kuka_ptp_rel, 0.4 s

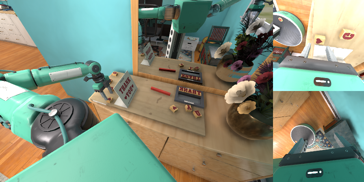R joints 22 113 -5 124 119 -91 29, 374 -439 347, 0 0 -100, 1 -100 0, 110. L joints 97 119 -109 119 95 -72 116, 295 583 79, 13 -25 -96, 88 48 0, 54. Torso joints 548. Base. Head 50 44. Camera 117 76 613, 45 55 -70, 77 -64 0

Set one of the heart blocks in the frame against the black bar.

L: PTP_REL {A1 -0.54, A2 -0.44, A3 -1.98, A4 -1.23, A5 -0.42, A6 2.26, A7 -1.17}
